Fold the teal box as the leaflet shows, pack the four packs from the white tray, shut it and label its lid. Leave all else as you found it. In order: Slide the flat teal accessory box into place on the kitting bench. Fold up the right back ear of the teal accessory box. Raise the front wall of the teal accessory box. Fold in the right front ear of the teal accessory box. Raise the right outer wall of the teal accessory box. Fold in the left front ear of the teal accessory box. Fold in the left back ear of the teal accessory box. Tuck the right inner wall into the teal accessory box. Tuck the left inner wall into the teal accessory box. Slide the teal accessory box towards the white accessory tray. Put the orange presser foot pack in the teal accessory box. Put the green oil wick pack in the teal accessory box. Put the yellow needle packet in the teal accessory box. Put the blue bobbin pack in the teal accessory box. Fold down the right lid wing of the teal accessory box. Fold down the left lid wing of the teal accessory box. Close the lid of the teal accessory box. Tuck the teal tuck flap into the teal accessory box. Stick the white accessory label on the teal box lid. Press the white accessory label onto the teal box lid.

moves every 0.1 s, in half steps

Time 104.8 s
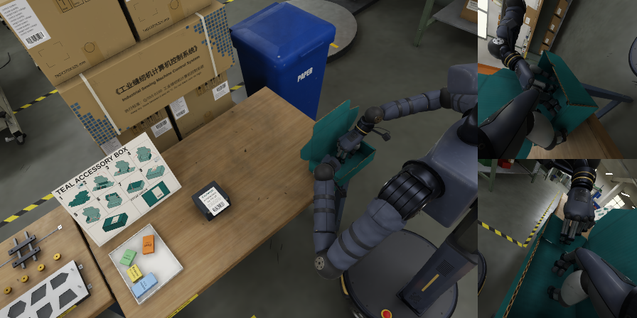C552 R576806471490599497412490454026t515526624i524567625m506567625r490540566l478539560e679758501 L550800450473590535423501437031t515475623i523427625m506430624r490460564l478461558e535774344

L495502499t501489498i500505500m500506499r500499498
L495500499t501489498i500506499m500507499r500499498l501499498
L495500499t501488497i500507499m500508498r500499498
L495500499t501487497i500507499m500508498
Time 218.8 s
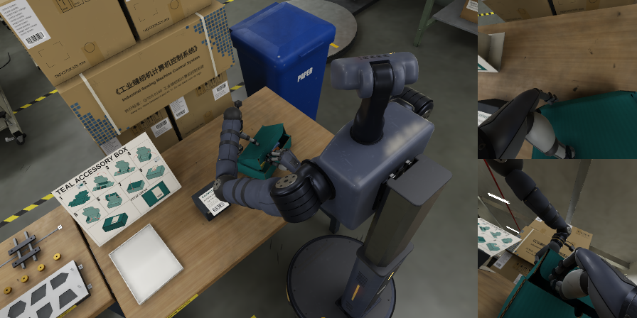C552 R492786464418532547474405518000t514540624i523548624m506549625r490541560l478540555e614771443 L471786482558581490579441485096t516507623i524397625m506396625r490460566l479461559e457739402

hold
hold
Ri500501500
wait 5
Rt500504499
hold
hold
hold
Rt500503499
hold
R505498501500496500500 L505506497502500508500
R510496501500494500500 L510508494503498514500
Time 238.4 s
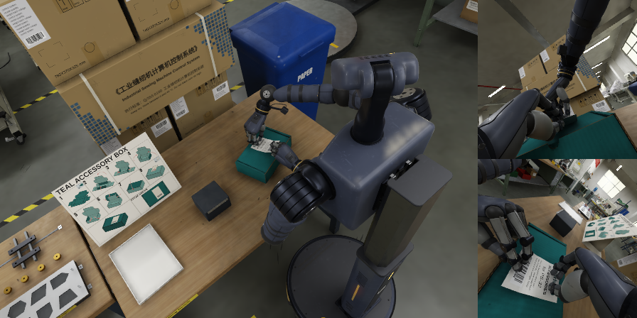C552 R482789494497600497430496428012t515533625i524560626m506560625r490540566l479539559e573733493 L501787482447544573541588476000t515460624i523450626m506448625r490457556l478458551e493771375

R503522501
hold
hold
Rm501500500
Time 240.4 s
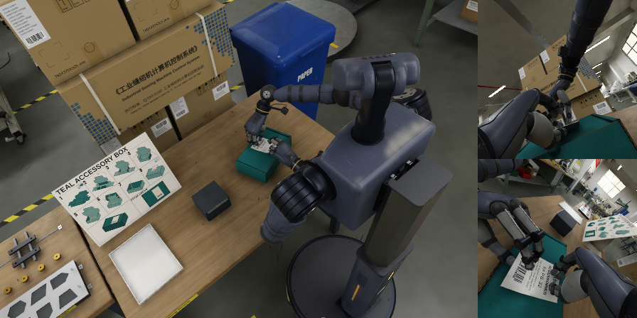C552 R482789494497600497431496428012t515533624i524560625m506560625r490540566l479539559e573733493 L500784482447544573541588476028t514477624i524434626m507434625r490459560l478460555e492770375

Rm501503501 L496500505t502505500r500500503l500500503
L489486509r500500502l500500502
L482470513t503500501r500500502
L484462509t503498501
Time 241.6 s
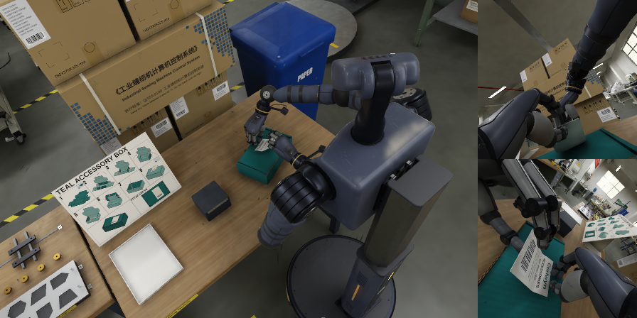C552 R482789494496600497431495428008t515537623i524559625m506561625r490540566l479539559e572733493 L500772480447544573541588476025t517473624i524433626m507434625r490460566l479461560e490770372

Lt500498499
Rt498491502i500502501 L499504503t499500500
Rm501501501 Lt499501500
Rt498490502 Lt499502500
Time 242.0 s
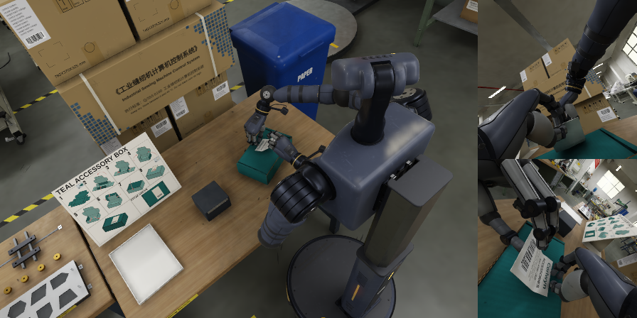C552 R482789494496600497430495428008t515537624i523560625m506561625r490540566l479539559e572733493 L500773480447544573541588476024t516472624i524433626m507434625r490460566l479461560e490770372

Rt498489502 Lt499502500
Rt497489502 Lt499502500
Rt497488502
Rt497488502
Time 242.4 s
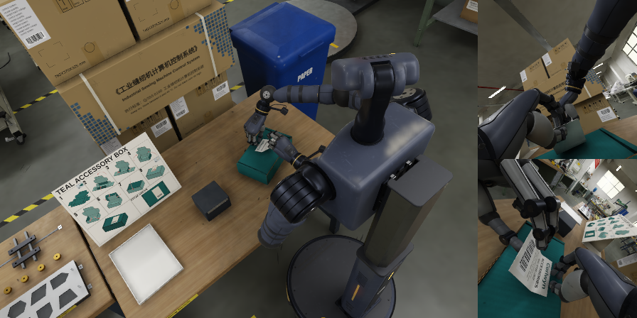C552 R482789494496600497430495428009t515536624i523560626m507560625r490540566l479539559e572733493 L500773480447544573541588476026t515474624i524433626m507434625r490460566l479461560e490770372

R505518504t497487502 Lt499501501
R506502506t497487503
R507480508499498498500t497486503i501502500m500502501
R511464515i501500500 Lt500501500
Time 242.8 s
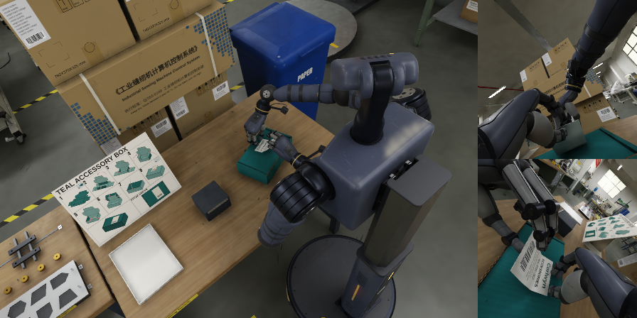C552 R483787494497600497431496428021t513525626i524561626m507562626r490540566l479539559e573732494 L500773480447544572541588476027t514475625i524433626m507434625r490460566l479461560e490771372

R514456520500498500500t501503499i500499499m500499499
R512470514500498500500t502509498 L500506500
R505488504t502509498i499499500 L501514502
L500518504t501500500
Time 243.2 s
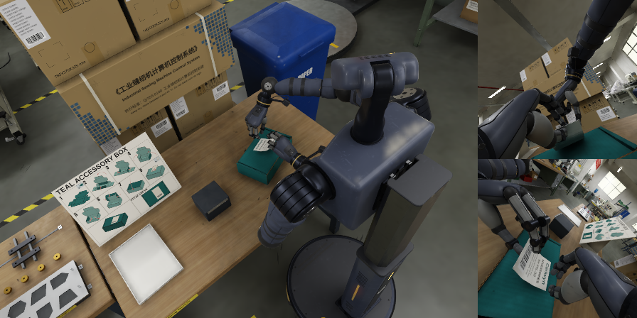C552 R485781497497600497432495427015t514530625i524560625m507561625r490540566l479539559e575729496 L500774481447544573541588476028t514476625i524433626m507434625r490460566l479461560e490770372

L500518504
Rt501501500 L500520504
L499518503t501499500
L499512503
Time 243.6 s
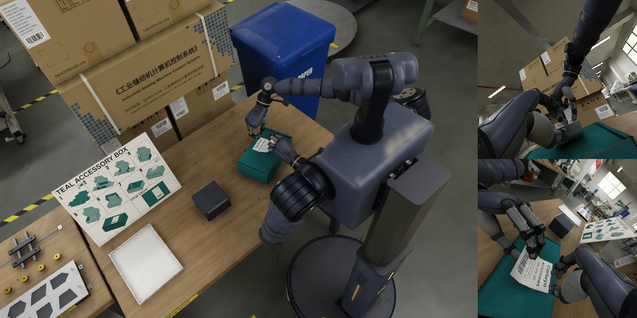C552 R485781497497600496432495427013t515532624i523560626m507561625r490540566l479539559e575729496 L500778482447544572541588476028t515476625i524433626m507434625r490460566l479461560e491771373

R500500500 L500504500t500499499
hold
hold
hold
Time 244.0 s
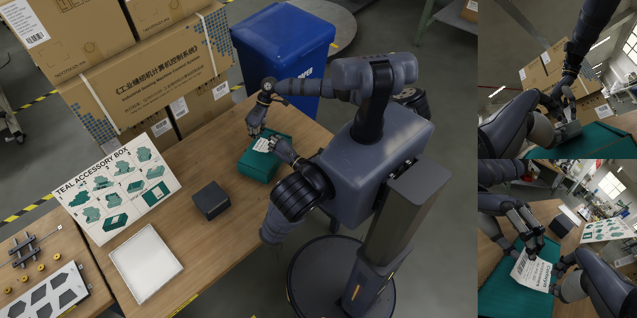C552 R485781497497600496432495427013t515533624i523560626m507561625r490540566l479539559e575729496 L500779482447544573541588476027t515475624i524433626m507434625r490460566l479461560e491771373

hold
hold
L501498497t500500501
hold
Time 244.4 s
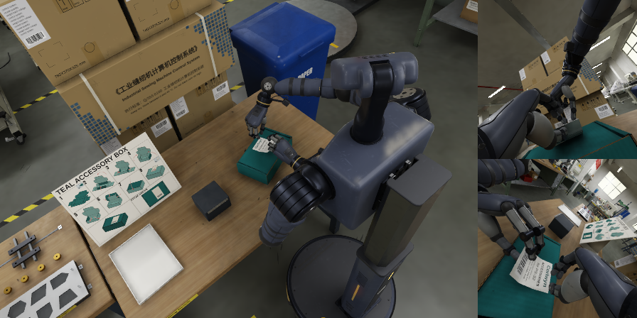C552 R485781497497600496432495427013t515533624i523560626m507561625r490540566l479539559e575729496 L500779482447544572541588476027t516475624i524433626m507434625r490460566l479461560e491771373

Lt499500501
Lt499500500
hold
hold
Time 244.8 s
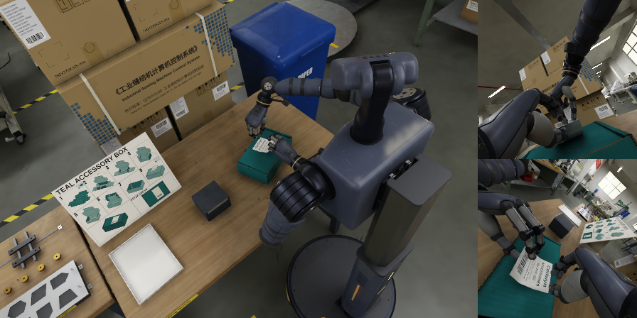C552 R485781497497600496432495427013t515533624i523560626m507561625r490540566l479539559e575729496 L500779481447544572541588476027t516475625i524433626m507434625r490460566l479461560e491771373

R499508494501496502500 L500508500
R499516489503494501500 L501514502
R498520488 L501516502t498500500
R498518488 L501514502
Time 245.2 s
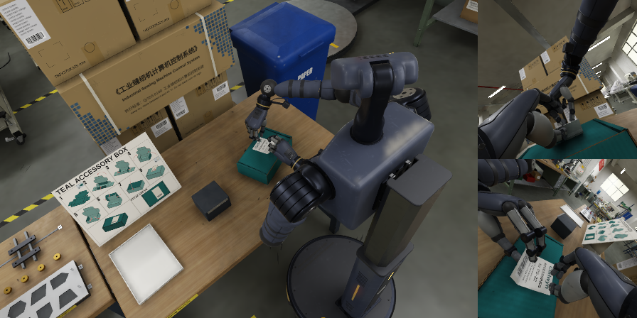C552 R484784495497600498434496425013t515533624i523560626m507561625r490540566l479539559e574730495 L500781482447544573541588476027t515475624i524433626m507434625r490460566l479461560e492771373

R498510492 L501510502
R498502497
Lt500501500
Lt501501500
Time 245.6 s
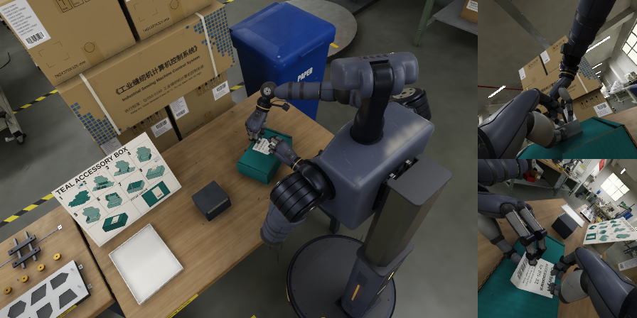C552 R484785494497600498434496425013t515533624i523560626m507561625r490540566l479539559e574731495 L500782482447544572541588476027t514475624i524433626m507434625r490460566l479461560e492771374

R499500498
R500508491
R498518485 Lt501501500
R499522487
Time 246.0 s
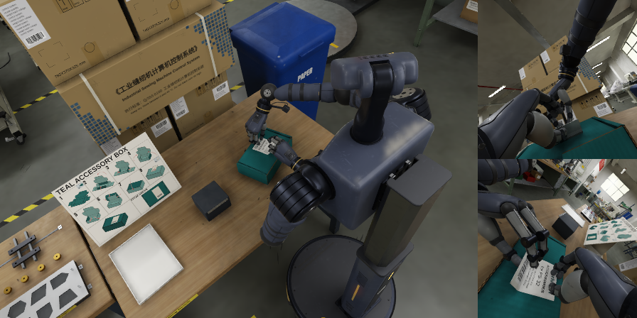C552 R484787493497600498434496425013t515533624i523560626m507561625r490540566l479539559e574732494 L500782482447544572541588476027t514476624i524433626m507434625r490460566l479461560e492771374

R500520496 Lt502501500
R500516500
R500518500 Lt502500500
Lt502499500
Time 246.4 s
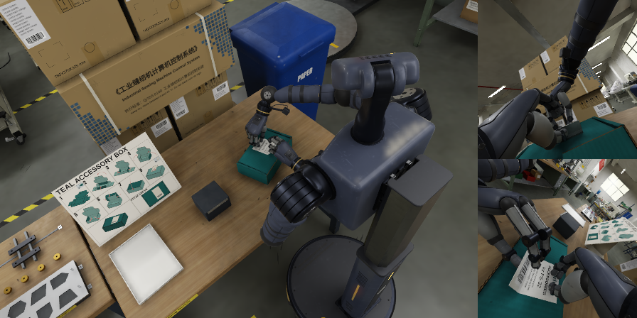C552 R484789492497600498434496425013t515533624i523560626m507561625r490540566l479539559e574733493 L500782482447544572541588476029t515477624i524433626m507434625r490460566l479461560e492771374

Rt499501500 Lt502498500
R502508499 L499500503
R503500498497500499500
R511494499491500492500 Lt502498500
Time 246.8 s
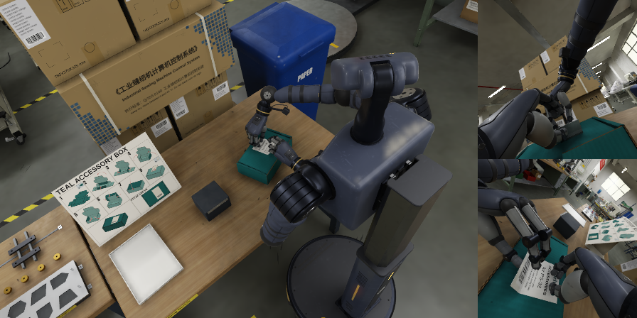C552 R484789492497600498434497425012t514533624i523560626m507561625r490540566l479539559e574733494 L500782482447544572541588476027t515476624i524433626m507434625r490460566l479461560e492771374

R520492495484500484500
R527492494480498481500
R527494494480498481500
R525494495482498480500
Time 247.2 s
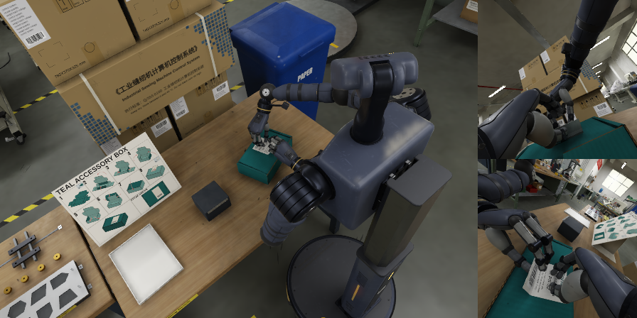C552 R489787490510598484434495425012t515533624i523560626m507561625r490540566l479539559e571731494 L500782482447544572541588476027t516475624i524433626m507434625r490460566l479461560e492771374

R523494496484498479500
R516502496489500488500 Lt501500500
R506512499 Lt501500500
R502518499 Lt499500500
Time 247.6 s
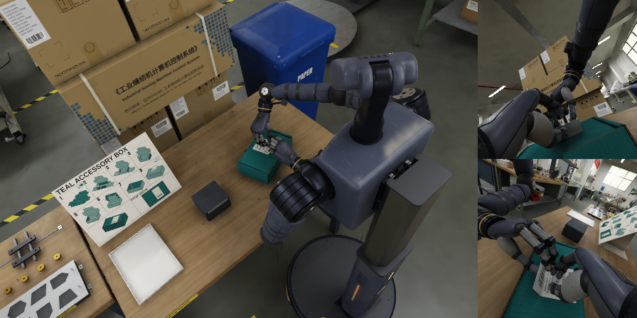C552 R493788489519595476433495426012t515533624i523560626m507561625r490540566l479539559e569731493 L500782482447544572541588476027t516475625i524433626m507434625r490460566l479461560e492771374

R500516500
R500516500
R501518502m499501501
R501518502501500497500
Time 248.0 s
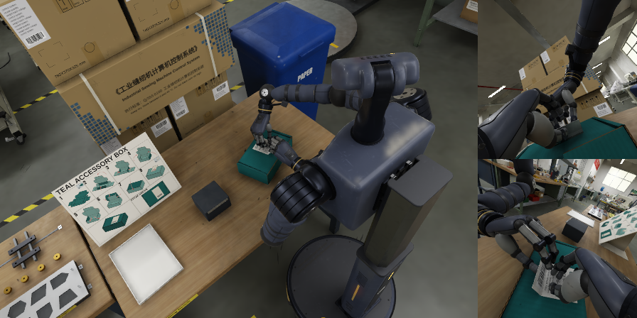C552 R493789489519595476434494425011t515533624i523560626m507560624r490540566l479539559e568731492 L500782482447544573541588476028t515476625i524433626m507434625r490460566l479461560e492771374

Rt501500500m499502502
Lt500498500
hold
Rm499503503 Lt500498500
